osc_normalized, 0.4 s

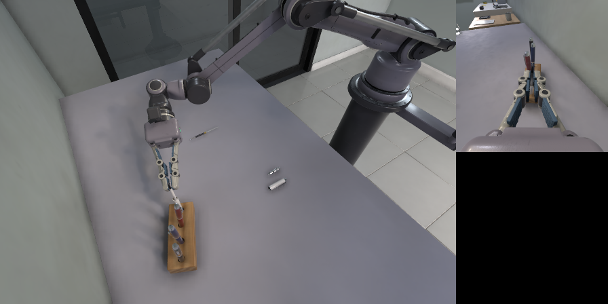R 642 -40 128, 31 90 -32, 94 -34 -5, 5. Camera 675 265 585, -32 -53 -78, -85 52 -1

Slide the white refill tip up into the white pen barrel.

[-0.005, 0.003, -0.066, 0.000, 0.000, 0.000, 1.00]
